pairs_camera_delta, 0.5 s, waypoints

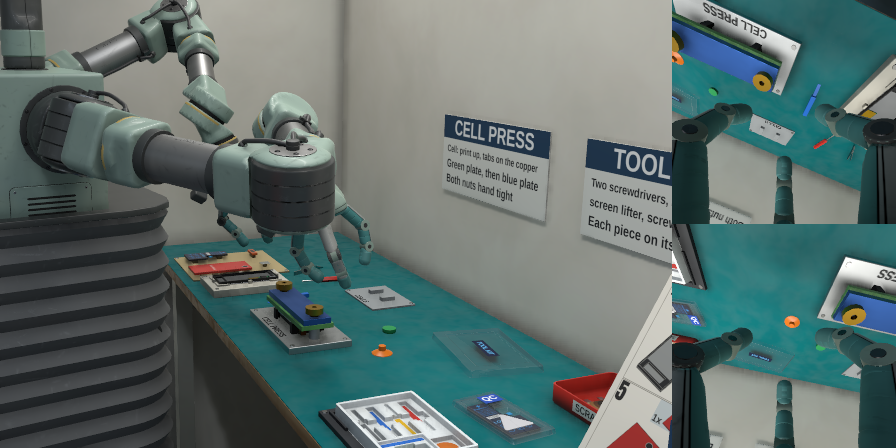R 8 70 1268, 34 90 28, -8 -27 96, 70, tips 0 -43 146, 37 21 146, -37 22 147. L -132 14 1516, 40 89 21, -88 31 36, 70, tips 0 43 146, 37 -22 147, -37 -21 146. Base. Camera 1290, 1 -98 -22

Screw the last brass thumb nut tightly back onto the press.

R: position x=+0 y=+0 z=+0 rotation rx=-0.1 ry=+0.0 rz=+0.0 thumb thumb_x=+0 thumb_y=+0 thumb_z=+0 index index_x=+0 index_y=+0 index_z=+0 middle middle_x=+0 middle_y=+0 middle_z=+0 | L: position x=-34 y=-9 z=+28 rotation rx=-0.4 ry=+2.8 rz=-10.7 grip=+1 thumb thumb_x=+0 thumb_y=+0 thumb_z=+0 index index_x=+0 index_y=+0 index_z=+0 middle middle_x=+0 middle_y=+0 middle_z=+0 | base forward=+0 left=+0 turn_left=+0.0
